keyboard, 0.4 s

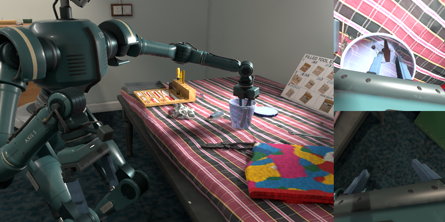R -148 397 560, 29 94 -18, -34 -8 -94, 110. L 382 492 1363, 13 99 11, 71 -1 -70, 33. Base. Camera 575, 0 34 94, 100 0 0

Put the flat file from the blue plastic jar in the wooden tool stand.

L> f3 x8
